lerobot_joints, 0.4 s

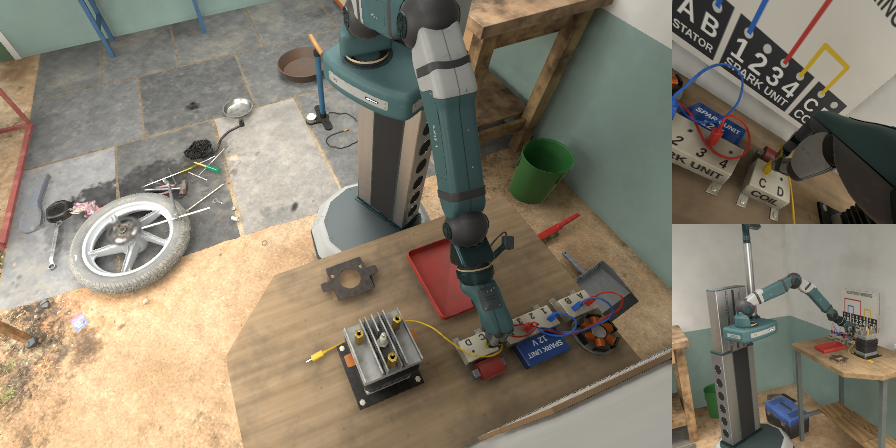R joints -60 61 78 -9 6, 406 646 888, 5 23 -97, 55 80 22, 0, tips 15 43 124, 16 57 126, 6 45 63. Torso joints 695. Base. Camera 760 624 1631, -38 -43 -82, -71 71 -5
{"j1.pos": -60.4, "j2.pos": 61.3, "j3.pos": 78.0, "j4.pos": -9.1, "j5.pos": 6.2, "grip.pos": 0, "thumb_x.pos": 14.8, "thumb_y.pos": 42.7, "thumb_z.pos": 123.8, "index_x.pos": 16.2, "index_y.pos": 56.6, "index_z.pos": 126.4, "middle_x.pos": 6.1, "middle_y.pos": 44.8, "middle_z.pos": 62.5, "t1.pos": 694.6, "forward.pos": 0.0, "left.pos": 0.0, "turn_left.pos": 0.0}

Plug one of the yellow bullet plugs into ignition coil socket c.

{"j1.pos": -60.4, "j2.pos": 60.6, "j3.pos": 77.7, "j4.pos": -8.1, "j5.pos": 6.1, "grip.pos": 0, "thumb_x.pos": 15.9, "thumb_y.pos": 52.3, "thumb_z.pos": 120.1, "index_x.pos": 18.5, "index_y.pos": 41.9, "index_z.pos": 121.1, "middle_x.pos": 6.1, "middle_y.pos": 44.8, "middle_z.pos": 62.3, "t1.pos": 694.6, "forward.pos": 0.0, "left.pos": 0.0, "turn_left.pos": 0.0}
